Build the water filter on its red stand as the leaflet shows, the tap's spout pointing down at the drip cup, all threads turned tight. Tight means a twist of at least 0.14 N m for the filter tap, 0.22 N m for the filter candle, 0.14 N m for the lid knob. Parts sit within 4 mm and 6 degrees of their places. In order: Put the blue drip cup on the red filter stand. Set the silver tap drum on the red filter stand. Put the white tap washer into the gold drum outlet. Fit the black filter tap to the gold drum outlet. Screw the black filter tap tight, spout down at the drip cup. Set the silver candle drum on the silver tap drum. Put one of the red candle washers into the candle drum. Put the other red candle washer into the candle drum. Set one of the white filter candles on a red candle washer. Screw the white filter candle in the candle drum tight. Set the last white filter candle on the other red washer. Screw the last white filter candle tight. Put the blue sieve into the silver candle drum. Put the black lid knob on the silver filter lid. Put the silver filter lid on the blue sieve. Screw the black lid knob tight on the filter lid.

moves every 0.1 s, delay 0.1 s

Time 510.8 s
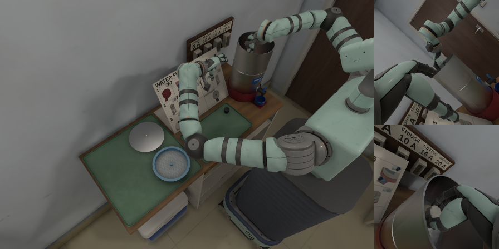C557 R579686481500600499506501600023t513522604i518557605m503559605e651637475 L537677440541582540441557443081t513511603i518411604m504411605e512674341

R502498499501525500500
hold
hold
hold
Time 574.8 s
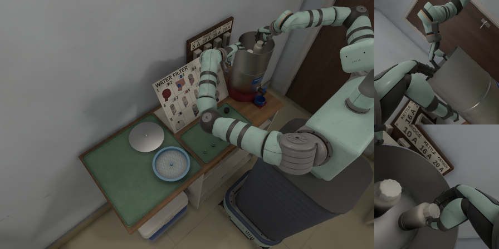C557 R595685497505600505459497591021t510522604i518558605m503554605e677638477 L560684469542581541442558443081t513510603i518407603m504410605e525675368

R500499498500518500500t504512497i499493498
R500499498500518499500m500497499 Li500502501
R500499499500517499500t504511498i499494499
R500498499500511500500
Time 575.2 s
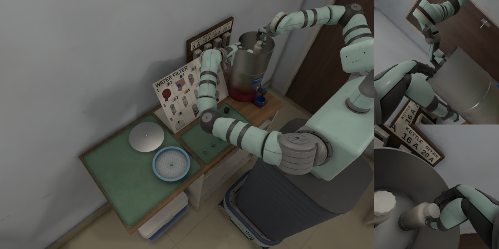C557 R595685496506600504485497599021t511522604i518558605m503554605e670635477 L560684469542581541442558443081t513510603i518410604m503410605e525675368

Li500502501
R500499499t503510498 Lm501506502
Rt503506498i500497499m501499499
Rt502505499
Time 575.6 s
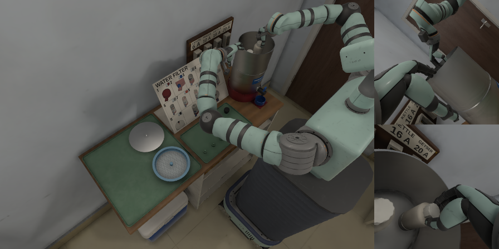C557 R595685496506600503491497600022t512521604i518559605m504554605e670635477 L560683469542581541442558443081t513510603i518411604m504411606e525675368

hold
Rt502508498i500495499m500497499
Rt503513497i499492498m500496499
Rt503517495i499489497m500495498 Li501501500
Lm501505500
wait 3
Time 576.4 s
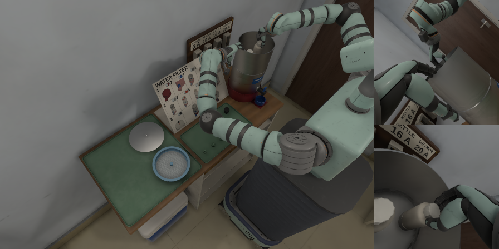C557 R595685496506600503491497600021t512522604i518559605m503554605e670635477 L560684469542581541442558443081t513510603i517411604m503410605e525675368

hold
Lm500505501
hold
Li499500500
Rt503512497i500492498m500497499
Rt503511497 Li499501500
Li500502500
Li500503500
Li500504501
Li500505501
Li500506502m501505502
Rt502511498i500493499 Li500506502
Rt501505499i500497500m500499500 Li500507502
R499498499499500501500t500499500i499500500m500501500 Li500508502m501504501
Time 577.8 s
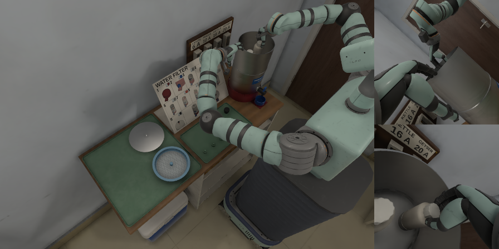C557 R595685496506600503491497600022t512522604i518559605m503554605e670635477 L560683469542581541442558443081t513510603i517416605m503411606e525675368

R499498499498499502500i500501500
R499498500498499504500t500498500i500502500m500502500 Li500508501
R498497500499497504500t501498500i500502500m500502500 Li500508501m501503500
R498496499499494503500t501497500i500503500m500503500
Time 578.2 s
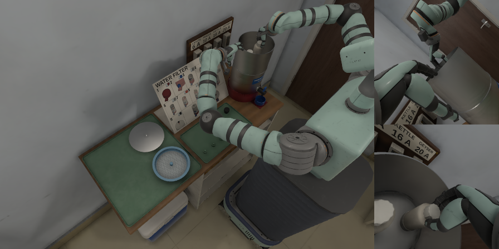C557 R595685497501600501489499599027t511519604i518561605m503556605e672636477 L560683469542581541442559443081t513510603i517417605m503412606e525675368

R498498498499482502500t501497500i500502500m500503500 Li500509502m501502500
R499499498499464501500i500499500 Li500510502
R500499499500453500500t500499500
R501498499500450500500m500501500e529509496 Li500510502m500502500
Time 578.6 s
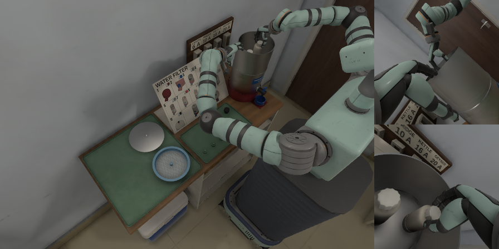C557 R594685496500600500444501583031t512516604i518561605m503559605e682640476 L560683469542581541442559443081t513510603i517416606m504412606e525675368

R501498499500451500500i500500499m500503500
R500499499500451501500i500501500 Lm500501500
R500499499499450501500
R500499499499450500500t501500500 Lm501500500
